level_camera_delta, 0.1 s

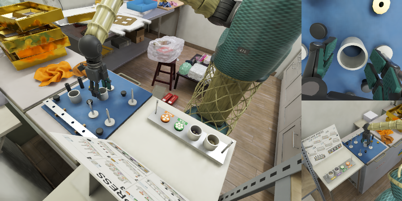R -215 509 546, 1 100 1, 44 -1 90, 66. Camera 567, 5 72 69, 100 -7 0

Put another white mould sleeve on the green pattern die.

R500511500500500500500
